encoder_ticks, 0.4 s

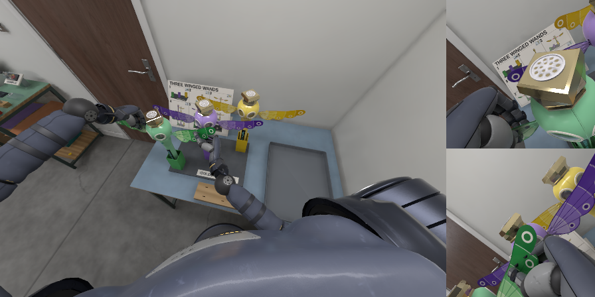R joints -11 5 -33 112 -80 -28 164, 494 -17 348, 73 68 4, 68 -73 6, 0, tips 27 48 121, 24 56 127, 5 49 123, -10 43 56, -22 42 51. L joints 64 49 -69 93 68 -51 18, 615 190 331, 0 -13 -99, -89 45 -6, 0, tips 2 -41 122, 22 -51 124, 4 -52 125, -12 -52 123, -30 -53 110. Torso joints 871. Base. Head -16 57. Camera 117 -19 809, 52 -15 -84, -28 -96 0
1925,2107,1668,3323,1137,1728,3909,0,27,48,121,24,56,127,5,49,123,-10,43,56,-22,42,51,2773,2605,1261,3104,2822,1472,2249,0,2,-41,122,22,-51,124,4,-52,125,-12,-52,123,-30,-53,110,871,0,0,2048,1866,2697

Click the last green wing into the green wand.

1919,2118,1668,3332,1142,1723,3911,0,20,75,105,19,33,116,5,36,115,-10,44,56,-21,41,52,2772,2604,1261,3103,2821,1473,2249,0,17,-77,104,20,-37,117,5,-44,120,-12,-45,119,-29,-51,109,872,0,0,2048,1866,2697
